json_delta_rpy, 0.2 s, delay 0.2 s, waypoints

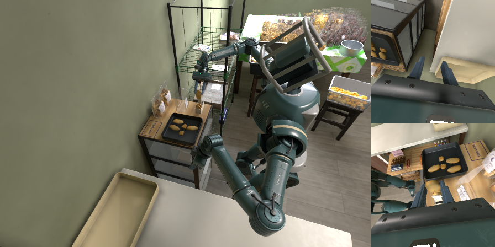R 478 -188 1050, 4 76 -65, 100 -5 1, 33. L 393 304 1048, 41 -4 -91, 9 100 0, 42. Base. Camera 237 780 1874, 23 -63 -74, -96 -26 -8

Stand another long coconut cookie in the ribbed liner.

{"right": {"position": {"x": 0.7, "y": -7.4, "z": -33.8}, "rotation": {"roll": -0.3, "pitch": -0.3, "yaw": -0.1}, "grip": 0.28}, "left": {"position": {"x": 0.9, "y": 0.0, "z": 0.6}}}
